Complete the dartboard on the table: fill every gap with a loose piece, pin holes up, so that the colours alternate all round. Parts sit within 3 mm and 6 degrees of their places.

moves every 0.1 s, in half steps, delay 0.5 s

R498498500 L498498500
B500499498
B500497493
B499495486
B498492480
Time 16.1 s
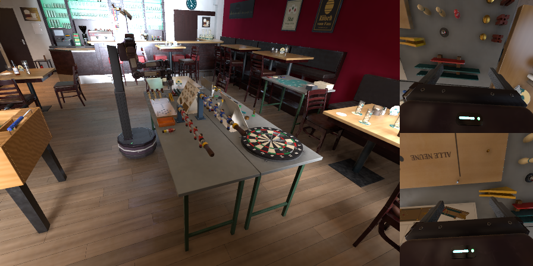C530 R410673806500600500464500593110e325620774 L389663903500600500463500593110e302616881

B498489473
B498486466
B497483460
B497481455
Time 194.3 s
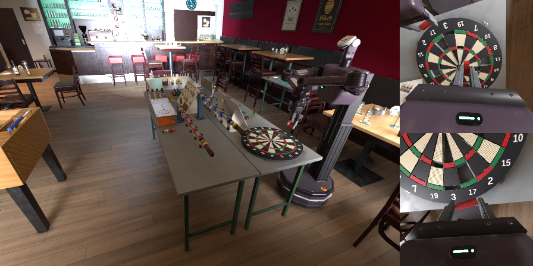C530 R701687611481598493466500594056e699593684 L680654574500600500503500400013e727563522

hold
hold
hold
hold
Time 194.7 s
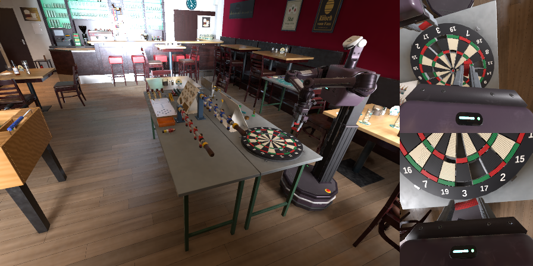C530 R706687604481598493465500593056e703593677 L685654567500600500504500400013e732563516

hold
R483502493 L483522493
R462512486 L458548486
R452536485 L425572475
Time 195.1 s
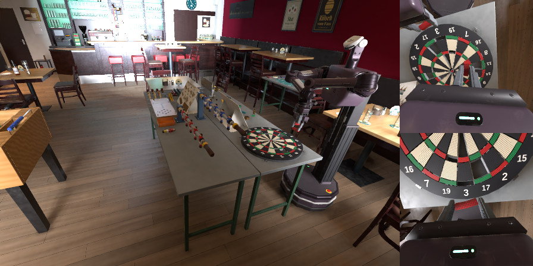C530 R706687605481598493465500594056e703593676 L685654567500600500504500400013e733563515

R456554483 L401584464
R475550491 L396590459e445548554
R496534499 L403588463e449564555
R504516503 L433586477e458570547
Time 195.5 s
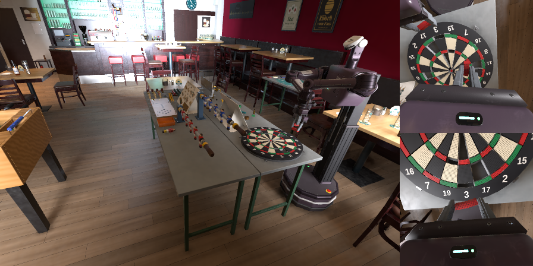C530 R702688603481598493465500594056e703594675 L681659565500600500504500400013e730565517

L468584488e470562541
R504500503 L487572495e481552533
L498558502e489544524
L502540502e492530519
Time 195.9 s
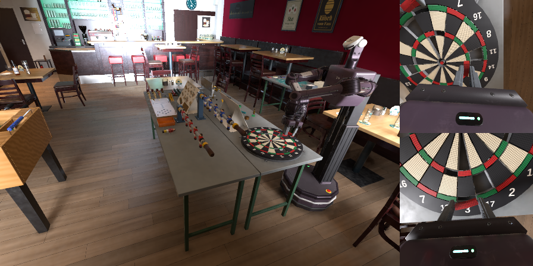C530 R695699600482598493465500594056e704599672 L658679556501600500504500400013e719577527

L504524503e493518515
L504510503
hold
hold
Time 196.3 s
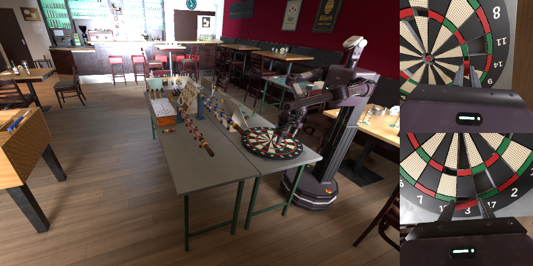C530 R696699600481598493465500594056e705599672 L653697555500600500504500400013e715588534

R502502502 L502502502
R502506502 L502506502500498500500
R502512502 L502512502
R502516502 L502516502
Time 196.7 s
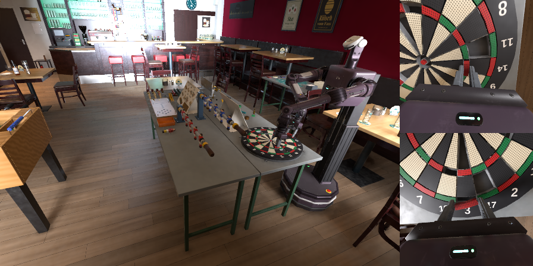C530 R696699600481598493465500594056e705599672 L653699555500600500504500400013e714590535

R502516500 L504518503
R502520500 L502516500
L502510500
hold
hold
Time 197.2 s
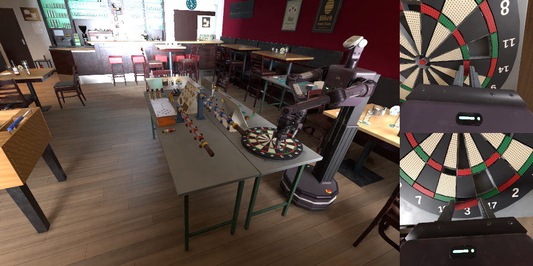C530 R696701601481598493465500594056e705601672 L653702555500600500505500400013e714592536

hold
R504506503
R504492503
R504482503
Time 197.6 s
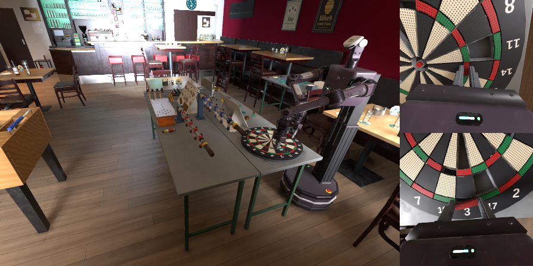C530 R696701600481598493464500593056e705601671 L653704555500600500505500400013e714594537

R504478501
L504496503
hold
R502498502
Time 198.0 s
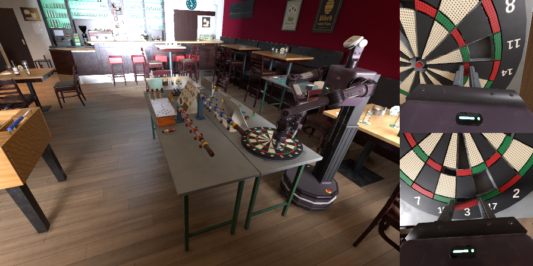C530 R695701600481598493464500593056e705601672 L653705555500600500505500400013e714594537

hold
hold
R502506500
R502514500
